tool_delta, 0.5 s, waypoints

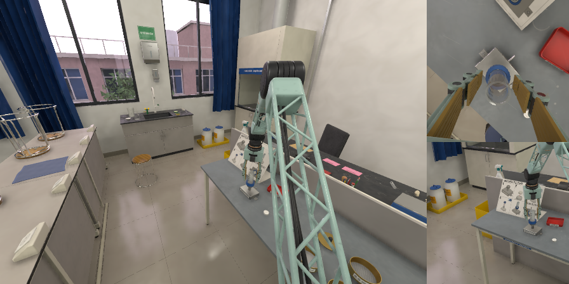R 267 693 899, 0 100 0, 93 0 -36, 71. Camera 829, 0 42 91, 100 0 0

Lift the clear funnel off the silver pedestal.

R499500484500499503500
